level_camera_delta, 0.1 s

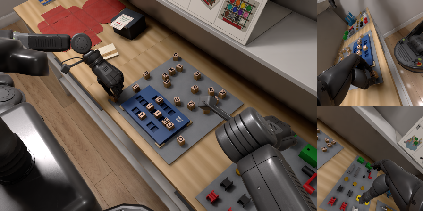R 165 580 301, 0 100 0, 78 0 63, 96, tips 15 -12 123, 21 106 124, 4 106 125, -13 107 122, -28 104 102. L -256 787 666, 0 100 0, -79 1 61, 9, tips 15 -29 124, 15 -62 125, 7 -44 72, -10 -40 64, -21 -39 57. Base. Camera 1612, -9 79 61, 99 11 0

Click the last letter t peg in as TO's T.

R500500500 L503477498500503500491t500493498i501507498m500500497r500500497l501499497
